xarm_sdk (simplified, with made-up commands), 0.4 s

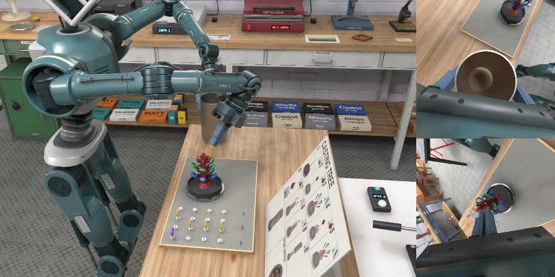R 491 -147 176, -48 -36 -80, 48 66 -58, 3. L 455 147 147, 14 -54 -83, -96 -26 0, 99. Base. Camera 631 -1253 866, -12 85 -52, 99 13 -2
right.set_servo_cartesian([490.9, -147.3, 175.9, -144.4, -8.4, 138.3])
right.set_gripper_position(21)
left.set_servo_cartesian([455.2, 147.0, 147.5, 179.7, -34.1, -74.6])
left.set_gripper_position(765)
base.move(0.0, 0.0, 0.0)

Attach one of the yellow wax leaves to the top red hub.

right.set_servo_cartesian([489.3, -149.0, 173.9, -144.5, -8.4, 138.1])
right.set_gripper_position(3)
left.set_servo_cartesian([454.5, 147.2, 150.7, 179.7, -34.2, -74.6])
left.set_gripper_position(665)
base.move(-0.1, -0.2, 0.0)
